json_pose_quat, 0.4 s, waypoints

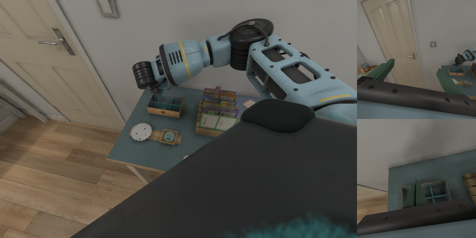R 623 -260 137, 48 -49 -72, -71 -71 1, 2. L 338 433 551, 87 -48 -7, -47 -79 -39, 110. Base. Head -34 53. Camera 161 -42 534, 50 -34 -80, -56 -83 0
{"right": {"position": [0.623, -0.260, 0.137], "rotation": [0.145, 0.859, -0.353, 0.342], "gripper": 0.002}, "left": {"position": [0.338, 0.433, 0.551], "rotation": [0.035, 0.657, -0.320, 0.682], "gripper": 0.110}, "base": [0.000, 0.000, 0.000], "head": [-0.599, 0.920]}

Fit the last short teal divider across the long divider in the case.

{"right": {"position": [0.632, -0.251, 0.095], "rotation": [0.148, 0.855, -0.362, 0.339], "gripper": 0.000}, "left": {"position": [0.337, 0.433, 0.551], "rotation": [0.036, 0.658, -0.320, 0.681]}, "head": [-0.598, 0.920]}
